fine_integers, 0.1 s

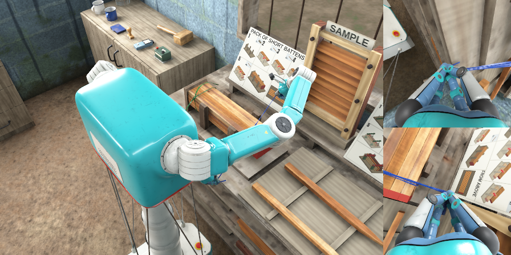R 645 -87 1111, 15 55 -82, 96 -27 -1, 0, tips 0 -3 123, 6 0 128, 0 4 127, -6 0 125. L 273 -95 820, 49 -15 -86, 79 50 36, 0, tips 0 4 124, 5 0 127, 0 -5 127, -5 0 127. Base. Camera -320 -792 2093, 40 58 -71, 79 -62 -6
64483,-8697,111078,-21524,-16230,-6600,0,0,-308,12307,579,0,12767,0,379,12680,-627,0,12476,27284,-9463,81951,13489,22367,1729,0,0,418,12433,525,0,12748,0,-534,12730,-479,0,12732,0,0,0

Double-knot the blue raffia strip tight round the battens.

64296,-8775,111128,-21550,-16114,-6856,0,0,2567,9817,-4274,0,7886,0,-4200,7989,3417,0,8113,27124,-9496,82018,13594,22444,1634,0,0,-2729,9703,-4454,0,7904,0,4166,7980,4387,0,7939,0,0,0
